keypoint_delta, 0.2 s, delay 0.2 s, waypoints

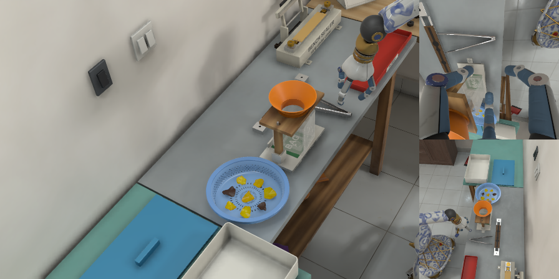R 278 1178 1276, -21 97 6, 36 14 -92, 65, tips 0 -40 147, 35 20 147, -35 20 147. Base. Camera 1330, -9 72 69, 99 12 0

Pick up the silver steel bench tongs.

R495534537589518497486495480t500499500i500500500m500500500 B500500500
